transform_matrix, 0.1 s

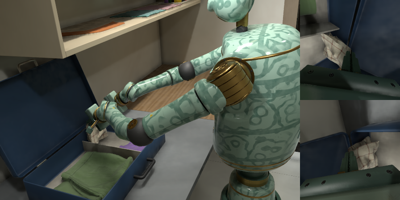R 717 -59 143, 81 6 -58, -58 0 -81, 2. L 716 56 148, 77 -35 -53, 57 1 82, 3. Base. Camera -67 1020 748, 40 -83 -39, -91 -40 -9
right matrix: 0.044 -0.581 0.813 0.717 -0.998 0.002 0.056 -0.059 -0.034 -0.814 -0.580 0.143; gripper: 0.002
left matrix: 0.280 0.572 0.771 0.716 0.938 0.007 -0.346 0.056 -0.203 0.820 -0.535 0.148; gripper: 0.003
base: 0.000 0.000 0.000

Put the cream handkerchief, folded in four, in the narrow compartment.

right matrix: 0.044 -0.580 0.813 0.714 -0.998 0.003 0.056 -0.059 -0.035 -0.814 -0.579 0.142; gripper: 0.000
left matrix: 0.278 0.573 0.771 0.713 0.939 0.008 -0.344 0.055 -0.203 0.820 -0.535 0.147; gripper: 0.006
